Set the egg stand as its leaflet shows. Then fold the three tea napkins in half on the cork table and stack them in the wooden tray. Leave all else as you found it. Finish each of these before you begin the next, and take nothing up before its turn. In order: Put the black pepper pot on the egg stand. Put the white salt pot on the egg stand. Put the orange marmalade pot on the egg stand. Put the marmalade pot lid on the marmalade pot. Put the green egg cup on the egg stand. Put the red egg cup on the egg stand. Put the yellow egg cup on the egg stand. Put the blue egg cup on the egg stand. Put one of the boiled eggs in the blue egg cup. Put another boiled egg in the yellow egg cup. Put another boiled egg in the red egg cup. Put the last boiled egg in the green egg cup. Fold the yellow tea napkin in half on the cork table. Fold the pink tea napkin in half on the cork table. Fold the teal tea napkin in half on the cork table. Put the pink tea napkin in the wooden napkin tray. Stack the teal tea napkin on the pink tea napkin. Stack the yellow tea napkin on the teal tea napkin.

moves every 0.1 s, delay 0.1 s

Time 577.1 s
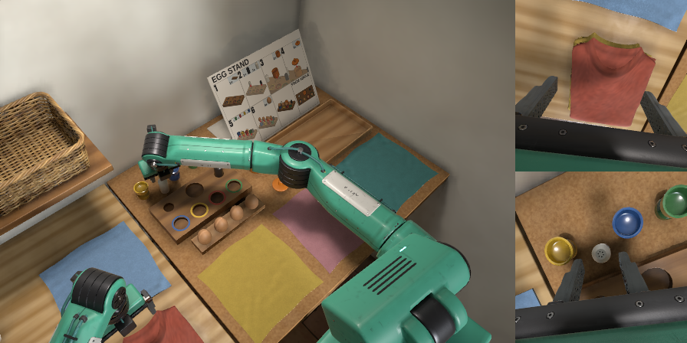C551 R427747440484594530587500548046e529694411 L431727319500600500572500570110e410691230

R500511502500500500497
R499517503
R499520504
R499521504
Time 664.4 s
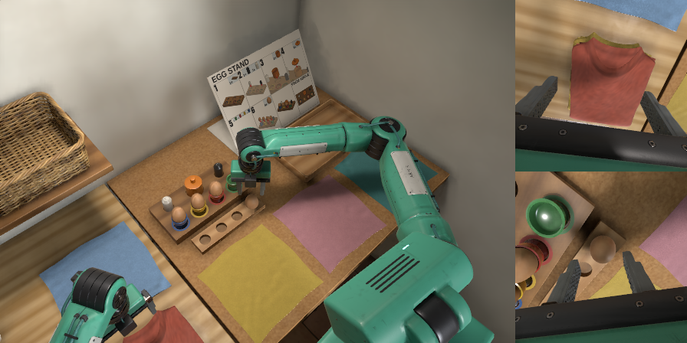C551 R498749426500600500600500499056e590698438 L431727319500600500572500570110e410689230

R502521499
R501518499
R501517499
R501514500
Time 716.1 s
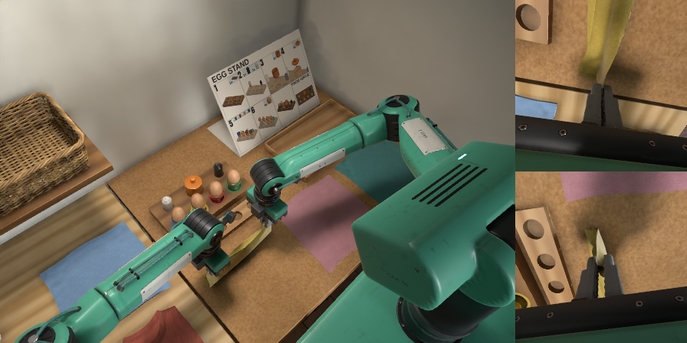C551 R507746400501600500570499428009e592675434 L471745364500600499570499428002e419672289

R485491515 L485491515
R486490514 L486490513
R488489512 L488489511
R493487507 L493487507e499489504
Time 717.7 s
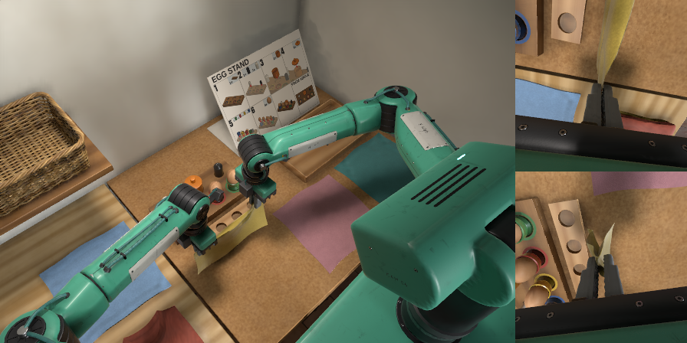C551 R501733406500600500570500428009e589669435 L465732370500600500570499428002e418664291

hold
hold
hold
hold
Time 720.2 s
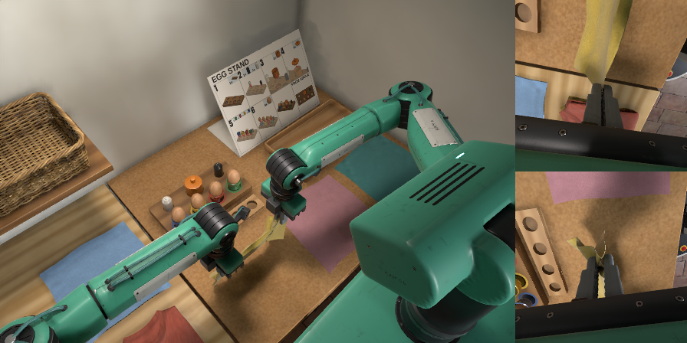C551 R518726390500600501570500428009e598666436 L480725354500600500570500428002e416662287

R474508526 L475509525e502501504
R482507517 L483508517
R489505511 L489506511
R492505508 L492505508
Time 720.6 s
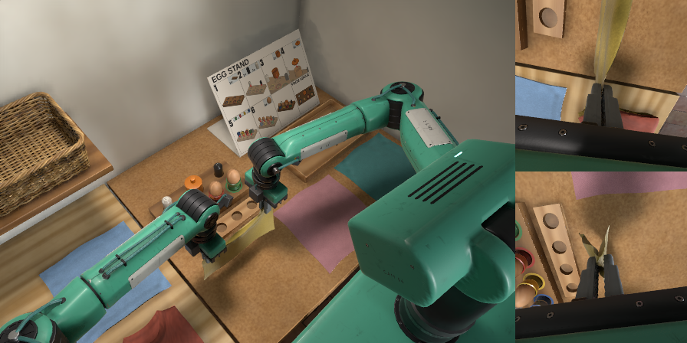C551 R508730400501600500570499428009e593666436 L471729364501600499570499428002e417662289

R492506508 L492506508
R493506507 L493506507
R495504505 L495505504
R498502501 L498502501
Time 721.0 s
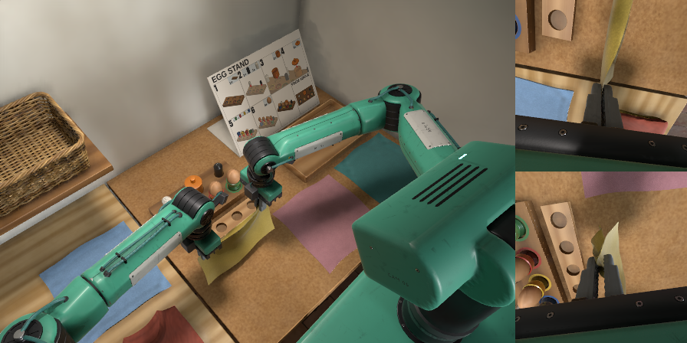C551 R504732403501600500570500428009e591668436 L468731367500600499570499428002e417664290

hold
hold
hold
hold
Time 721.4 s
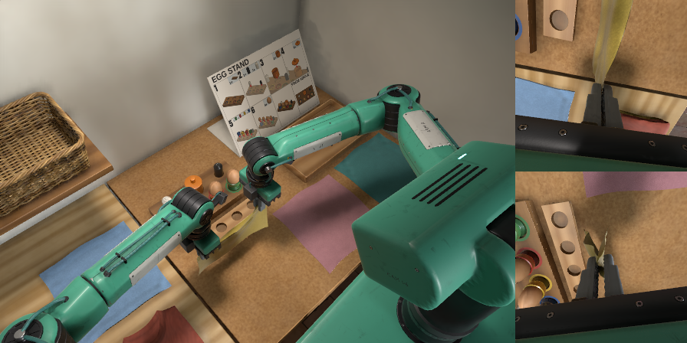C551 R504732403500600500570500428009e591668436 L467732367500600500570500428002e417664290

hold
hold
hold
hold
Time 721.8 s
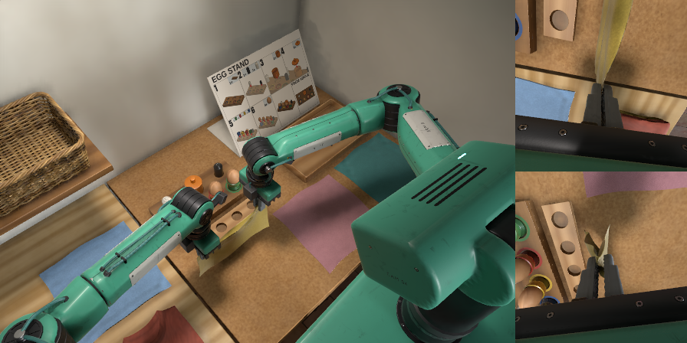C551 R504733403500600500570500428009e591668436 L467732367500600500570499428002e417664290

hold
hold
hold
hold
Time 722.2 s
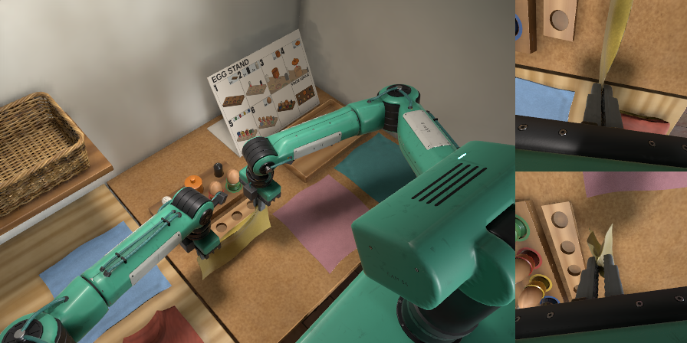C551 R504733403500600500570500428009e591668436 L467732367500600500570499428002e417664290

hold
hold
hold
hold
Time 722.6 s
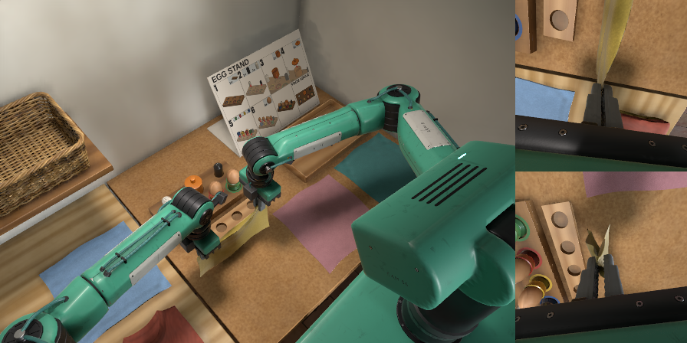C551 R504733403500600500570500428009e591668436 L467732367500600500570499428002e417664290

R502501497501500501500 L502501497501500501500
R504503495502500501500 L504503495502500501500
R507505493502500502500 L507505493502500502500
R508506492502500503500 L508506492503500502500
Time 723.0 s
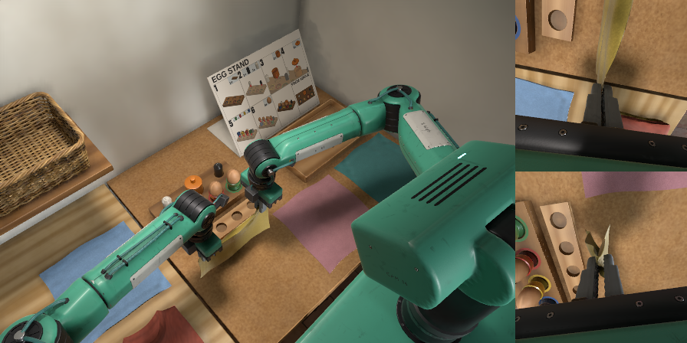C551 R505734402499600502570502428009e591668435 L468733366499600501570501428002e417665289

R508508491503500503500 L509508491503501503500
R509509490504500503500 L509509489503500503500
R510510488504500503500 L510510488504500503500
R511510488504500504500 L510510488504500504500
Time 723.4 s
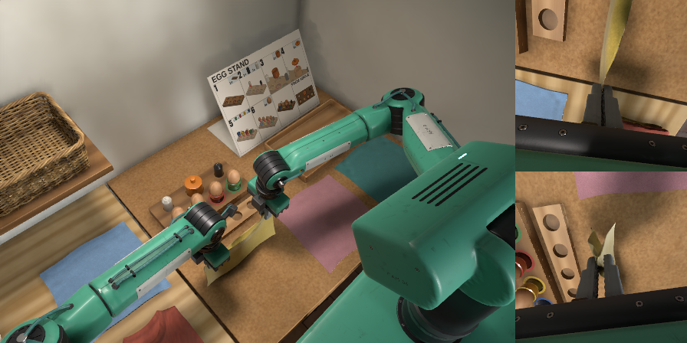C551 R509737399495600506570508429009e594670435 L472736363495600505570507429002e417667288

R511511487504500504500 L511511487504500504500
R512512487504500504500 L512512487505500504500
R512513487505500504500 L512513487505500504500e502508500
R512513487505500505500 L512513486505500505500e503508502
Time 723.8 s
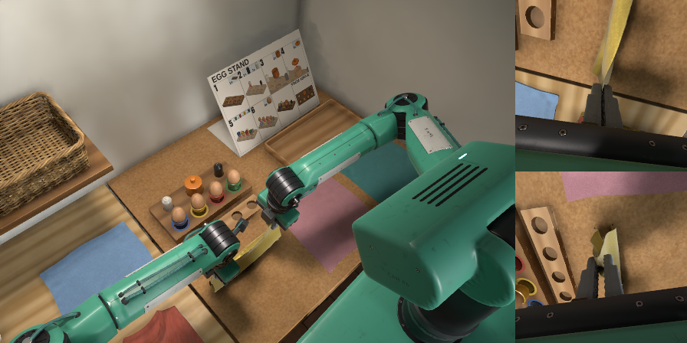C551 R514743394489599512569516429009e598674434 L477742358489599512569516429002e418670287

R511514487505500505500 L512513487505500505500
R511514488505500505500 L512514487505500505500
R511514488505500504500 L511514488505500504500
R511514488505500504500 L510514488505500504500
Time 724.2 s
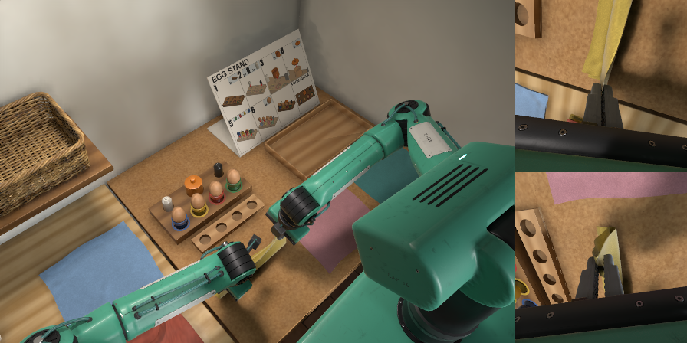C551 R518749389482597519567526431009e601679433 L482748353482597519567526431002e419674288

R509513489505500505500 L510513489505500505500
R509513489505500505500e503510496 L509513490505500505500
R509513490505500504500 L509513490505500505500
R508513491505500504500 L508513490505500504500
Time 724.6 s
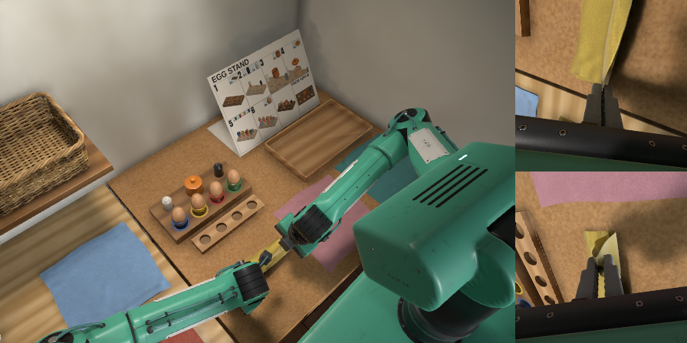C551 R522755385476594526565535433009e604684431 L485754349476594525565535433002e421680288

R507512492504500504500 L507512491504500504500
R506511492504500504500 L506511492504500504500
R506511492504500504500e491499501 L506510493504500504500
R504510491503500504500e473482509 L506510493503500503500
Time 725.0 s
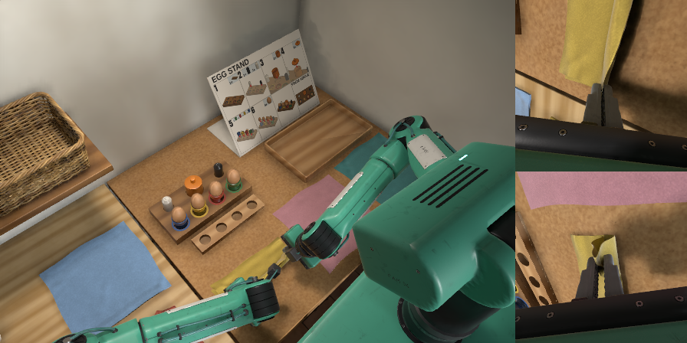C551 R525760381470590531563543435009e605689429 L488759346470590531563543435002e424686289

R499508486501500504500e443462515 L504508495503500503500
R502507491502500502500e420442515 L503506496503500502500
R505505499503500500500e413436505 L503505496502500502500
R506504503503501499500e419444493 L503505495502500502500
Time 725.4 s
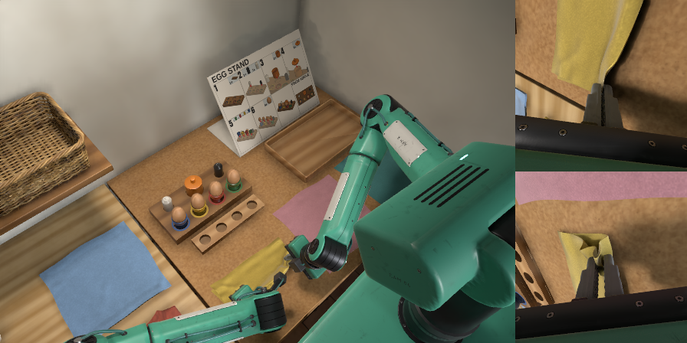C551 R526764378465587534561549438009e584675433 L490762344467588535561548437002e426690289

R505502502e441461489 L502505496
R503500501501501499500e472482493
hold
hold
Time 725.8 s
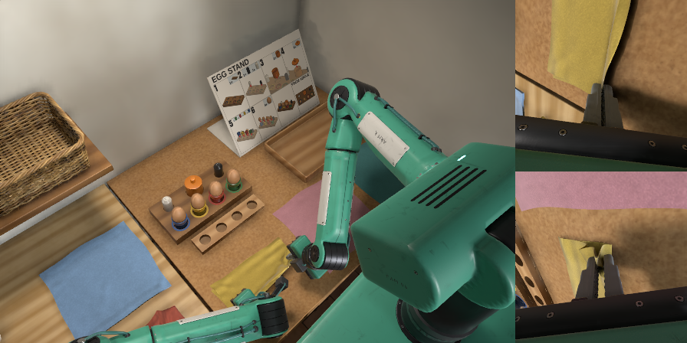C551 R527765379466587536560550438009e561659430 L491764343466587536560550438002e427692289

R500499499500500500510 L501499500500500500516
R500498499 L500498499
R501496499500500500518 L500496499500500500522
R502495499499500499500e505496502 L501494498499500499500
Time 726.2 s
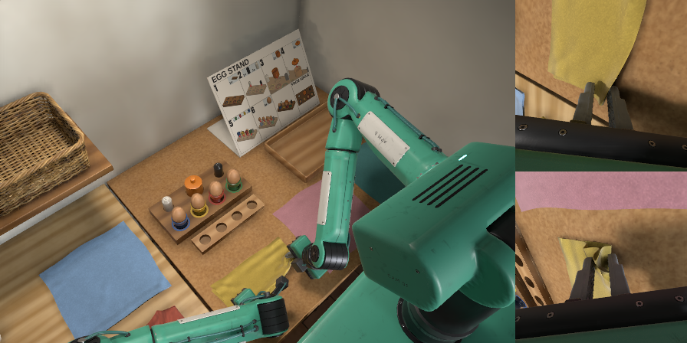C551 R527764379466587536561550438029e560659430 L491763343465587536561550438027e427692289

R502494498497500497506e513495506 L503494497497500497506
R502492498494500494500e519491508 L502492498494500494500
R502489498491500492500e523487509 L501490498491500492500e491485498
R501486498489500490500e524482509 L501486498489500490500e490481498
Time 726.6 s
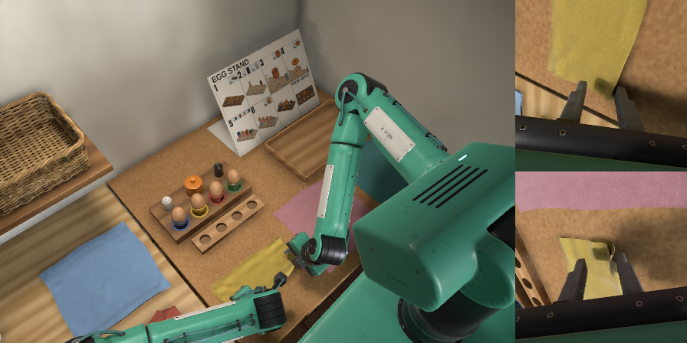C551 R528762379472591531563542435038e565657432 L491761343471591530563542435038e426690289

R501484499488500489500e523480507 L501484499488500489500
R500483500488500489500e521480506 L500483500487500488500
R499482500488500489503e520484505 L499483501488500488503
R498483500488500489500e518490504 L498483501489500489500
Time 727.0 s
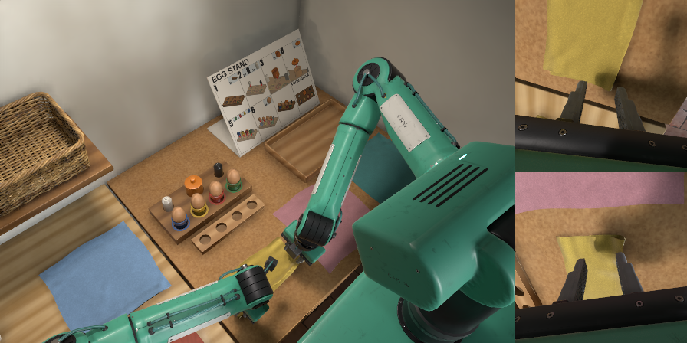C551 R528755379487598515568520430039e575649435 L491754343487598514568519430038e422682288

R498486501489500490500e516494503 L498486501490500491500e496492497
R499490501492500493500e512499502 L499489501492500493500e496494498
R499493500495499496500e508501501 L500493500495500495500
Re505503501
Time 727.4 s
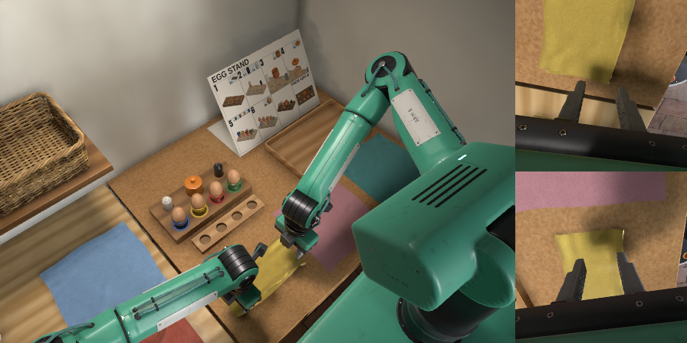C551 R527750379499600501570502428041e581646437 L490749343499600501570501428041e420678286

R500498499
hold
hold
R496501501500499500500 L498500500500498500500
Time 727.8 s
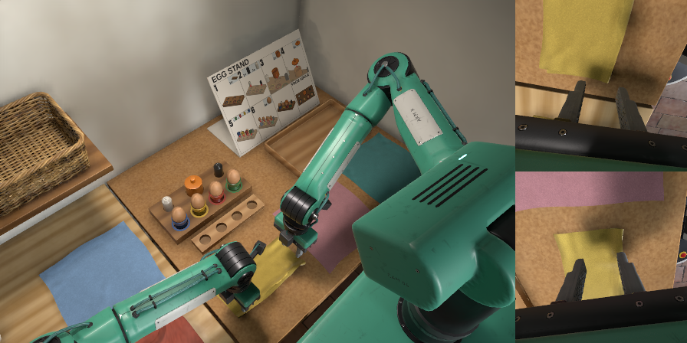C551 R527749379500600500570500429041e583647437 L490748343500600500570500428041e419677286

R491502503500497500500e496505499 L495501500500496500500
R483503507500494499500e491505499 L491503500500494500500
R476503510500491500500 L488504500500491500500
R469504513500488500500 L485506501500489500500
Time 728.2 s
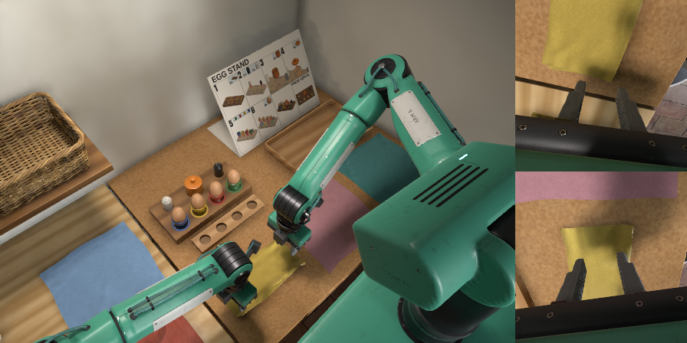C551 R522751382501600500574500433041e581648437 L488750344500600500574500433041e419678285

R465505514500487500503 L483505501500487500503
R466506514500488500500 L484506501500488500500
R470504512501489501500 L486505501500489500500
R476503510501491501500e482500495 L489504501500491501500
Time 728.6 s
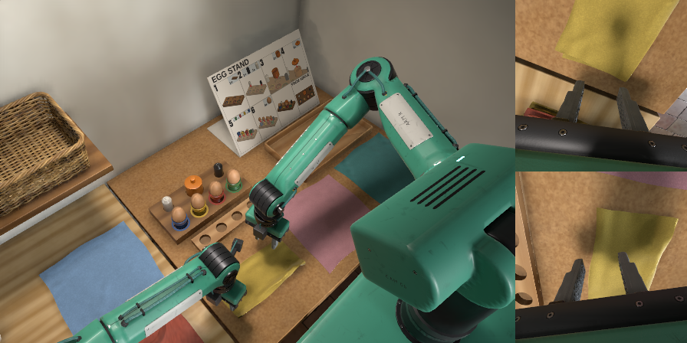C551 R508753388501600500585499447044e572648435 L481752345501600500585499447044e417679280

R481502508500493500500e486500496 L491502500500493501500
R487501506500495500500e490501497 L493502499500495500500
R492501503500497501500e494502498 L496501500500496500500
L499501500
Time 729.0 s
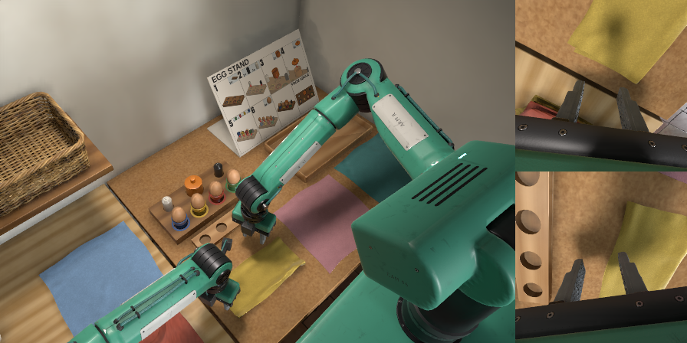C551 R500754391501600500590500456044e566648433 L477754345501600500590499456044e417679277

R499499500500499500500
L501499499
hold
hold
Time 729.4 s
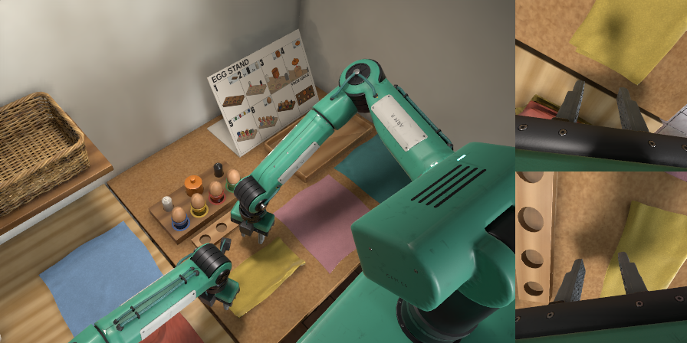C551 R500754391501600500590500457044e566649433 L477754345500600500590500456044e417680277

Re509518502
Re521536504
Re524546502
Re522544499
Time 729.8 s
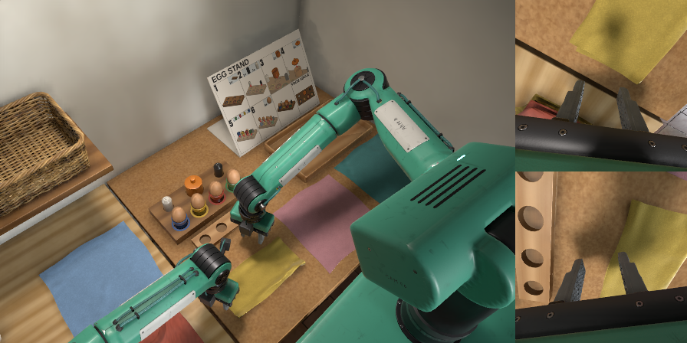C551 R500754391501600500590499457044e570655434 L477753345500600500590500456044e417679277

Re520544496
R500499499e518544493
Re517543491
Re515542488
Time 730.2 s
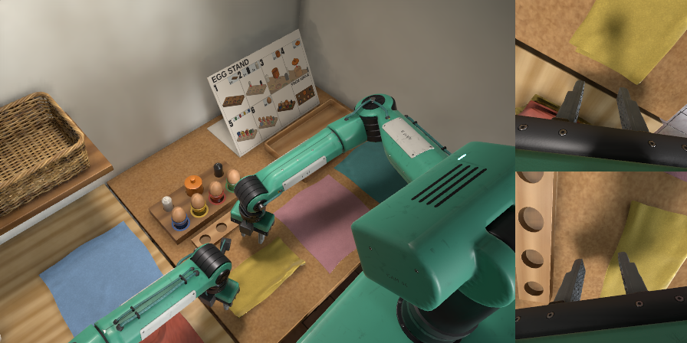C551 R500754391501600500590499457044e579674433 L477754345500600500590500456044e417679277

R500500500501500501500e513541486
Re512542483
Re510541481
R501499499e508540478
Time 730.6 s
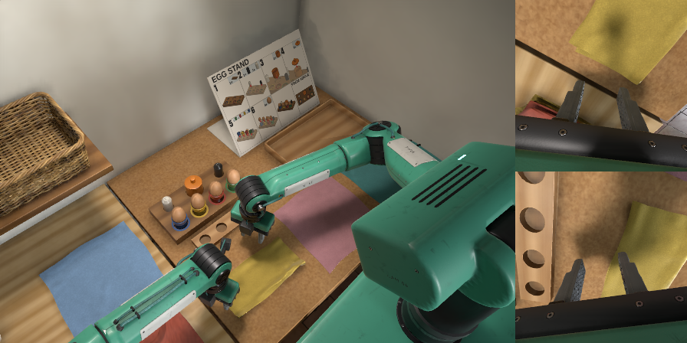C551 R500754391500600500590500457044e585691427 L477754345500600500590500456044e417680277

Re506539476
Re504539473
Re502538471
Re500537469
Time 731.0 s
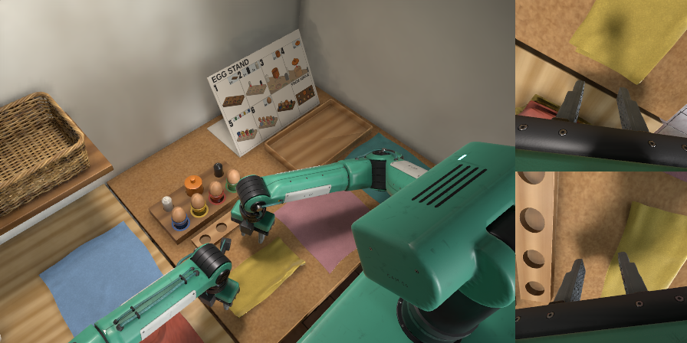C551 R500754391500600500590500457044e589707417 L477754345500600500590500456044e417680277

Re498535466
Re496533464
R500499500e494531463
Re494521473
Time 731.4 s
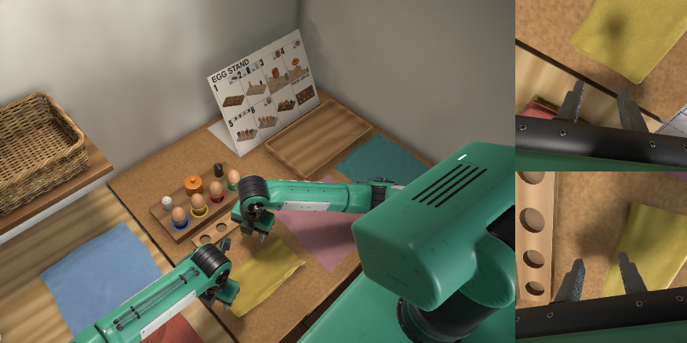C551 R500754391500600500590500457044e589722403 L477753345500600500590500456044e417679277

hold
hold
R501500499
hold
